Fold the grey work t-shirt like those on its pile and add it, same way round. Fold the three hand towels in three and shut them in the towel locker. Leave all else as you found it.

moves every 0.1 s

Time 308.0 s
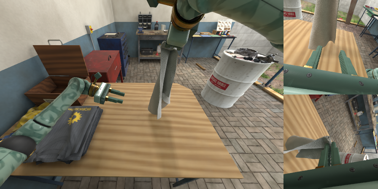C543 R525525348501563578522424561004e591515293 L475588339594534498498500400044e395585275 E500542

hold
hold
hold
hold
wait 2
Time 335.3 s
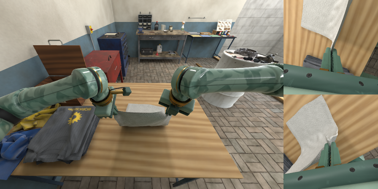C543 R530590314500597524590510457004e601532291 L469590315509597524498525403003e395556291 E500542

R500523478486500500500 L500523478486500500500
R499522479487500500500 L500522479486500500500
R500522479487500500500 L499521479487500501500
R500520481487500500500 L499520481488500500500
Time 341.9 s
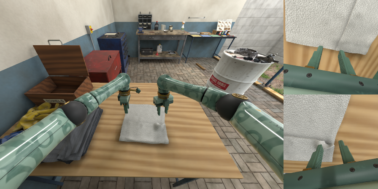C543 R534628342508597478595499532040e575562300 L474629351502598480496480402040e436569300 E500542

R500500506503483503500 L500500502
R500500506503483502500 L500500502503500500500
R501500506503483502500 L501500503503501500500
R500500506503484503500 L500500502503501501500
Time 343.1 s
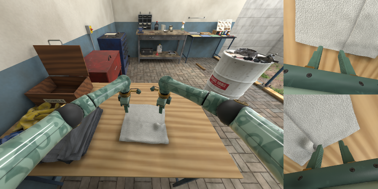C543 R534630350505600494545503589040e577566298 L475630355501600494495494400040e432572299 E500542

R500503503503484503500 L500502501503500500500
R500502503503483503500 L500502501503501500500
R500502502503483502500 L500502500503501501500
R500503502503484502500 L500502501503500501500
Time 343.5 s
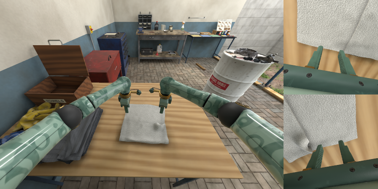C543 R534631351502600499521501598040e579569296 L475631355500600498494498400040e431573298 E500542

R500502501502490502500 L500501500502500500500
hold
hold
hold
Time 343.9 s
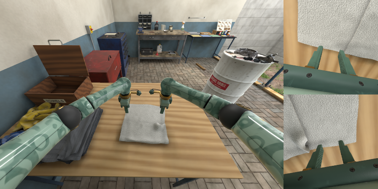C543 R534631352500600500513500599040e580569296 L474632355500600500494500400040e430573298 E500542

B501500500
B504500499
R500500500 B509500499
B514499499
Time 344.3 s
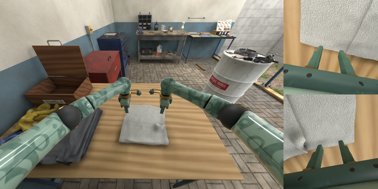C543 R534631352500600500513500599040e580569295 L475631355500600500494500400040e430573297 E500542

B517499498
B519500497
B519500498
B519500498
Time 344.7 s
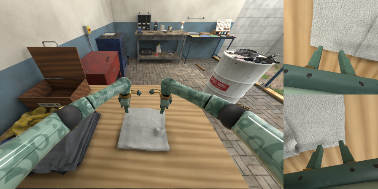C543 R534632352500600500513500599040e580569295 L475632355500600500494500400040e430573297 E500542

B517499498
B513499498
B509500499
hold
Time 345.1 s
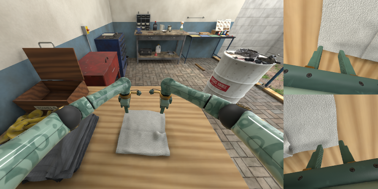C543 R534632351500600500513500599040e580569295 L474632355500600500494500400040e430573297 E500542

hold
hold
hold
hold
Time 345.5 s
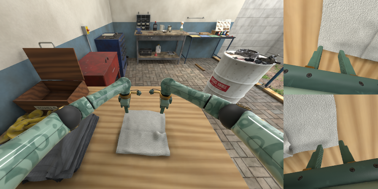C543 R534632352500600500513500599040e580569296 L475632355500600500494500400040e430573298 E500542

hold
hold
hold
R505514496 L499513503
R510527493500501500500 L497525506500499500500
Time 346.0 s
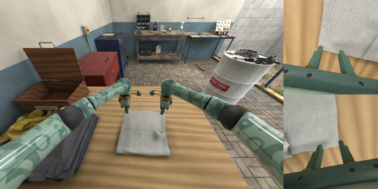C543 R536636351500600500513500599040e580570295 L474635356500600500494500400040e431574298 E500542

R511530493 L497528505
R508523496500501500500 L499522504501499500500
R504516498500501500500 L499516502501499500500
R501512499 L499511500
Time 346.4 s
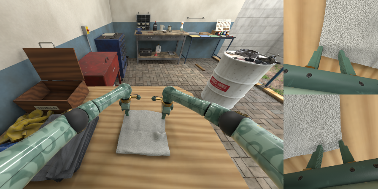C543 R539645349500600500514500599040e581576292 L473644358500600500496500400040e436576297 E500542

R500508499 L500507500
R499506499 L500505500
L500503499
hold
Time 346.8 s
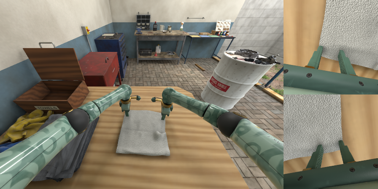C543 R539647349500600500515500599040e580577292 L473645358500600501495501400040e437576297 E500542

hold
R500501498500500500493 L500502498500500500493
R499502497500500500490 L500502496500500500490
R499502496500500500490 L500502495499500500490
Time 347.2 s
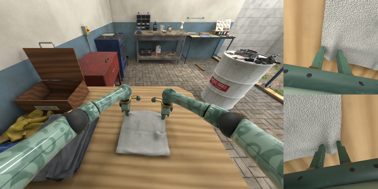C543 R538647348500600500514500599029e581577292 L474645357500600501495501400028e436577296 E500542

R500502495500500500490 L500502494499500500490
R500502495 L500502494
R500502495500500500494 L499502495500500500493
R500501495 L499502495
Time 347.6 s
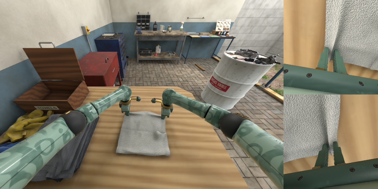C543 R538647347500600500515500599014e582577291 L474645356500600501495501400013e434578296 E500542

R500502495500500500495 L499502495499500500496
R500502495 L499502494
R500501495499500500497 L499502495499500500497
hold
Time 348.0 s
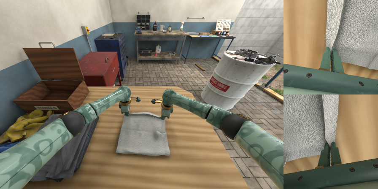C543 R538647345500600500515500599005e583577291 L473645354500600500495500400005e432579295 E500542

R500502498500500500504 L500502498500500500503
R500502499500500500495 L500502498500500500495
hold
hold
hold
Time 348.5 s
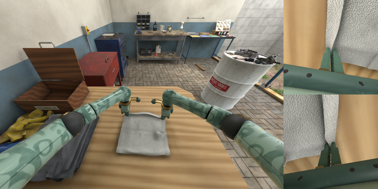C543 R538647345500600500514500599004e583577291 L473645354500600501495501400004e432579295 E500542

R500501499
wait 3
R500495498501500499500 L499495497501500500500
R500489496503500499500 L499488495503500500500
R500484494504500500500 L499483493503500500500
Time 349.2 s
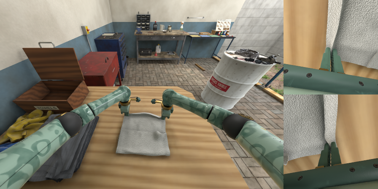C543 R538645344501600502514498599004e585577290 L473643353500600503495503400004e428579294 E500542

R500483492504500500500 L500481492503499500500
R499482490506499499500 L499479490506499500500
R498481487508498499500 L498479487509500500500
R498480483510498499500 L498479481510500500500
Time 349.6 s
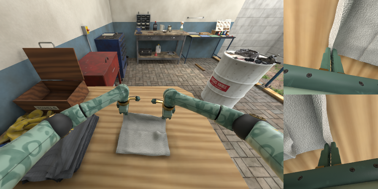C543 R537637340501599512513488599004e592574288 L473634349501599512496512401004e419579292 E500542

R498481480511499499500 L498478478511500500500
R498484477512498498500 L498480475513500500500
R498486475514498498500 L497483472515499500500
R498488473516498498500 L497486469516499500500
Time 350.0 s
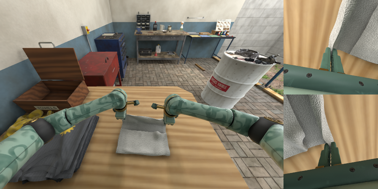C543 R536630331503595530510470595004e600573284 L472626338501595531497531405004e407579288 E500542

R498491472516498498500 L498490468516500500500
R498498471516498498500 L498497468516500500500
R497504472516497499500 L497505468516499500500
R497509475516497499500 L497510471517499500500
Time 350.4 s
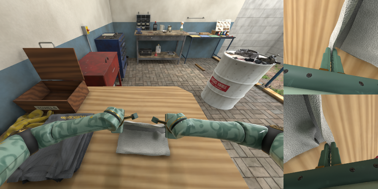C543 R535628319503585552505448585004e604578278 L471624325501585552498552415004e399584280 E500542

R497513477517498499500 L498514473517499500500
R497515480516498499500 L498517476516499501500
R497517483515498500500 L498519480515499501500
R498519486514498500500e498515487 L498522484514500500500e497511484
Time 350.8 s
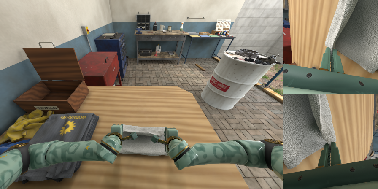C543 R534634311502571570502430571004e604587270 L470631315500571570499570429004e397592270 E500542

R498520488514498500500e496513489 L498523487513500500500e498509487
R499513493509499500500 L499514492509500500500
hold
R500500500
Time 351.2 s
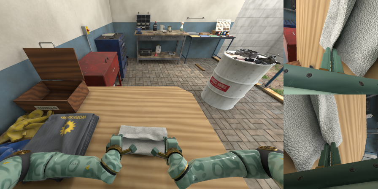C543 R533640307501562579501421562004e603590267 L469638311501561579500579439004e397595266 E500542

hold
L499500500
hold
R500499495 L500499497
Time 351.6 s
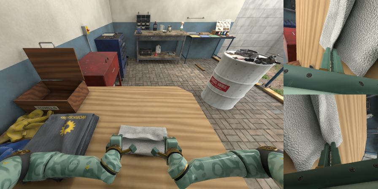C543 R533640307501562579501421562004e603590267 L469638311501562579500579438004e397595266 E500542

R500499487 L500499493
R501499482499500500500 L500499490
R501498482 L500499490
R500498486499500499500 L500499492
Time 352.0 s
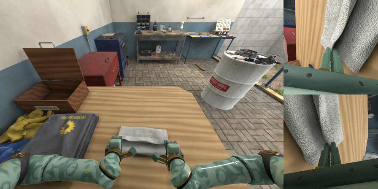C543 R533639301500563578501422563004e604592263 L469637307501562579500579438004e396596264 E500542

R500499491499500499500 L500499495
R500499495499500500500
R500499498
hold
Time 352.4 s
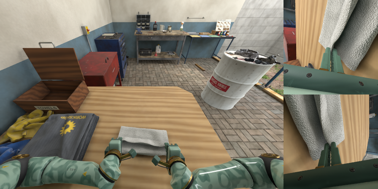C543 R533639298501564577500423564004e604593262 L469637306501562579500579438004e396596263 E500542

hold
hold
R500499500497500500510 L500499500498500500510
R500498500495500500512 L500499500496500500512
R500498501495500500500 L500498500495500500500
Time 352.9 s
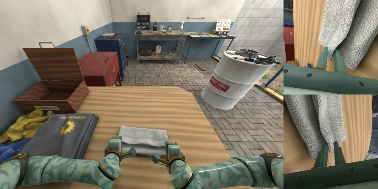C543 R533639298501568573500427568016e604593262 L469637306501565576500576435016e396596264 E500542

R499499500494500500500 L500498499493500500500
R500499497490500500500e501494507 L500499496489500500500
R500500494486500500504 L500500491486500500504
R500500491484500500500 L500500486484500500500e500498503
